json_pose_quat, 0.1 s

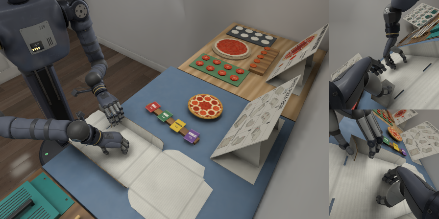R 626 -54 17, 0 0 -100, 40 92 0, 48, tips 15 14 124, 21 77 125, 4 78 125, -12 78 122, -28 80 109. L 530 22 57, 56 -13 -82, -80 19 -57, 47, tips 15 -15 125, 21 -77 126, 4 -78 125, -12 -78 122, -28 -80 109. Base. Camera 1118 -333 821, -44 54 -72, 75 66 3
{"right": {"position": [0.626, -0.054, 0.017], "rotation": [0.000, 0.204, 0.979, 0.000], "gripper": 0.048, "thumb": [0.015, 0.014, 0.124], "index": [0.021, 0.077, 0.125], "middle": [0.004, 0.078, 0.125], "ring": [-0.012, 0.078, 0.122], "little": [-0.028, 0.080, 0.109]}, "left": {"position": [0.530, 0.022, 0.057], "rotation": [0.188, -0.590, 0.749, -0.234], "gripper": 0.047, "thumb": [0.015, -0.015, 0.125], "index": [0.021, -0.077, 0.126], "middle": [0.004, -0.078, 0.125], "ring": [-0.012, -0.078, 0.122], "little": [-0.028, -0.080, 0.109]}, "base": [0.000, 0.000, 0.000]}

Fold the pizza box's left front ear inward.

{"right": {"position": [0.625, -0.054, 0.008], "rotation": [-0.002, 0.205, 0.979, 0.001], "gripper": 0.045, "thumb": [0.015, 0.019, 0.124], "index": [0.021, 0.078, 0.126], "middle": [0.004, 0.078, 0.126]}, "left": {"position": [0.549, 0.043, 0.057], "rotation": [0.207, -0.649, 0.699, -0.218], "gripper": 0.046, "thumb": [0.016, -0.016, 0.124], "index": [0.021, -0.077, 0.125]}}
